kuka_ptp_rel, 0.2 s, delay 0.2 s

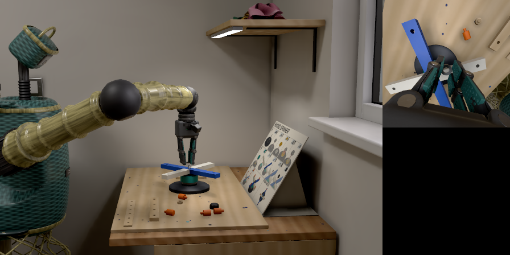R joints 117 32 77 108 -68 -85 -34, 660 -22 143, 0 -1 -100, -96 -28 0, 19. Torso joints 456. Camera 697 -1839 519, -1 99 -14, 100 1 -1

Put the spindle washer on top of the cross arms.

PTP_REL {A1 -0.55, A2 -1.29, A3 -0.28, A4 -0.69, A5 -0.06, A6 0.93, A7 -0.49}
GRIP(17.4)
